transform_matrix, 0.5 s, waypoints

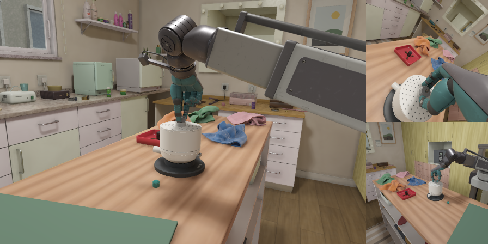R 643 -187 150, 1 0 -100, 18 -98 0, 23, tips 15 28 121, 24 65 123, 6 67 123, -8 29 70, -17 31 63. Base. Camera 367 434 284, 39 -90 -22, -92 -40 3
matrix: 0.984 0.175 0.014 0.643 0.175 -0.984 0.003 -0.187 0.014 -0.001 -1.000 0.150; gripper: 0.023; thumb: 0.015 0.028 0.121; index: 0.024 0.065 0.123; middle: 0.006 0.067 0.123; ring: -0.008 0.029 0.070; little: -0.017 0.031 0.063
base: 0.000 0.000 0.000

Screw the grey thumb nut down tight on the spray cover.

matrix: 0.947 -0.320 0.005 0.645 -0.320 -0.947 -0.002 -0.187 0.005 0.000 -1.000 0.149; gripper: 0.026; thumb: 0.014 0.026 0.121; index: 0.024 0.066 0.123; middle: 0.006 0.068 0.123; ring: -0.008 0.030 0.070
